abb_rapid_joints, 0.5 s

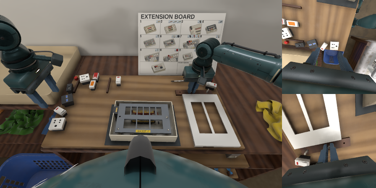R joints 75 39 -85 78 79 -84 -140, 536 -234 42, -1 -1 -100, 1 100 -1, 9. L joints 94 68 -91 116 93 -91 -48, 397 297 164, -1 0 -100, -99 11 0, 58. Torso joints 380. Base. Head 0 49. Camera 107 0 505, 66 0 -75, 0 -100 0
T_ROB_R: MoveAbsJ [74.7,38.7,-85.0,78.2,79.2,-83.5,-139.9], vmax, fine, tool0;
T_ROB_R: g_MoveTo 8.6;
T_ROB_L: MoveAbsJ [93.7,68.0,-91.1,116.4,92.7,-91.5,-47.6], vmax, fine, tool0;
T_ROB_L: g_MoveTo 58.2;
Set_torso [379.9];
Set_base [0.0,0.0,0.0];
Set_head [-0.2,48.8];

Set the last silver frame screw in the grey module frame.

T_ROB_R: MoveAbsJ [76.9,39.5,-83.8,80.0,80.4,-86.6,-139.0], vmax, fine, tool0;
T_ROB_R: g_MoveTo 0.0;
Set_head [-0.3,48.7];
